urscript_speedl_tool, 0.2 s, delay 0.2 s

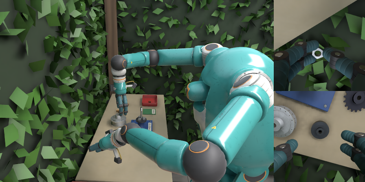R -83 505 981, 1 100 -1, 31 -1 -95, 67, tips 0 -43 146, 12 41 146, -12 41 147. L -170 558 742, -63 61 48, -71 -22 -67, 6, tips 0 13 145, 12 -9 147, -12 -12 146. Base. Camera 652, 0 39 92, 100 1 0

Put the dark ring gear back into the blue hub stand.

speedl(in_tool([-0.008, 0.001, 0.164, 0.00, 0.00, 0.00]), a=5) # right
rq_move(118) # right
set_thumb([0.000, 0.000, 0.000]) # right
set_index([0.000, 0.000, 0.000]) # right
set_middle([0.000, 0.000, 0.000]) # right
speedl(in_tool([0.000, 0.000, 0.000, 0.00, 0.00, 0.00]), a=5) # left
rq_move(255) # left
set_thumb([0.000, 0.000, 0.000]) # left
set_index([0.000, 0.000, 0.000]) # left
set_middle([0.000, 0.000, 0.000]) # left
set_base([0.000, 0.000, 0.00])
